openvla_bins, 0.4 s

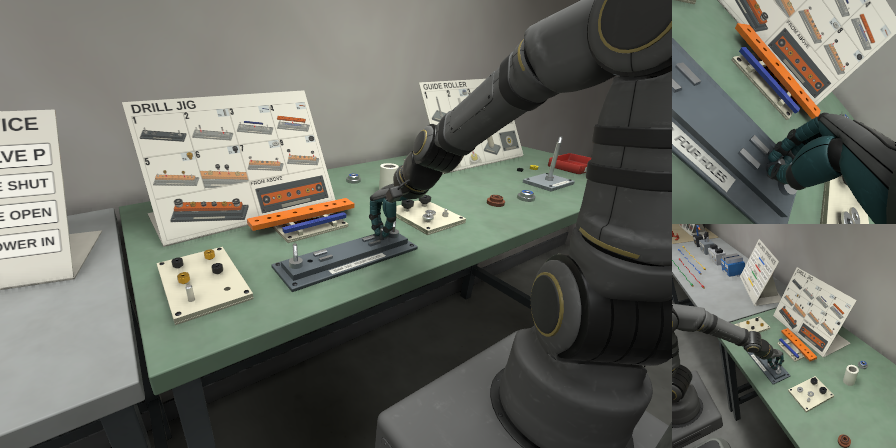R 93 14 725, 0 90 44, -52 -38 76, 2, tips 12 33 104, 20 46 105, 5 48 105. Base. Camera 369, 0 -90 -44

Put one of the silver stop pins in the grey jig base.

128 126 127 128 128 128 13 128 122 130 129 131 128 128 132 130 128 128 128
